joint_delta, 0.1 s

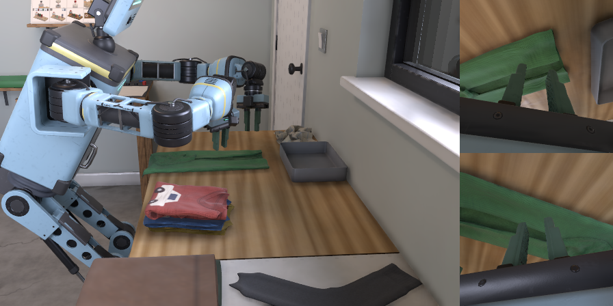R joints 115 34 -82 103 -86 85 -56, 492 -94 100, -4 21 -98, -82 -57 -8, 23. L joints 112 21 -75 68 -85 86 -79, 616 78 100, -5 -34 -94, 82 -55 15, 28. Torso joints 364. Base. Camera 444 -1473 602, 5 93 -36, 100 -6 0

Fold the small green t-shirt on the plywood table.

R495494506445504495519504 L500492497482502502558500 B500500500
